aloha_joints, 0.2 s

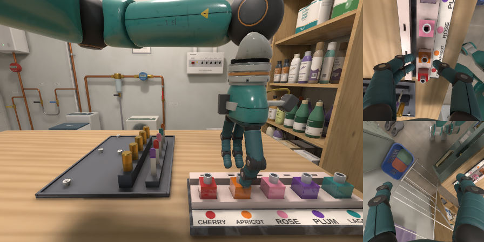R joints 156 -14 116 111 50 98 26, 329 -270 377, 0 0 -100, 0 100 0, 126, tips 0 -75 146, 12 74 147, -12 74 147. L joints 84 61 -73 113 -92 84 -64, 420 169 86, 3 0 -100, -69 -72 -2, 37, tips 0 28 146, 12 -26 147, -12 -26 146. Torso joints 482. Base. Head 45 14. Camera 174 66 237, 68 69 -25, 71 -70 0
[1.470, 1.067, -1.271, 1.975, -1.604, 1.472, -1.114, 0.29, 0.000, 0.028, 0.146, 0.012, -0.026, 0.147, -0.012, -0.026, 0.146, 2.724, -0.236, 2.020, 1.946, 0.865, 1.718, 0.461, 1.00, 0.000, -0.075, 0.146, 0.012, 0.074, 0.147, -0.012, 0.074, 0.147, 0.482, 0.000, 0.000, 0.000, 0.792, 0.250]

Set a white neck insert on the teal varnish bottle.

[1.491, 1.160, -1.230, 2.002, -1.538, 1.508, -1.084, 0.21, 0.000, 0.022, 0.146, 0.012, -0.021, 0.147, -0.012, -0.021, 0.146, 2.724, -0.237, 2.021, 1.946, 0.865, 1.719, 0.462, 1.00, 0.000, -0.075, 0.146, 0.012, 0.074, 0.147, -0.012, 0.074, 0.147, 0.482, 0.000, 0.000, 0.000, 0.790, 0.250]
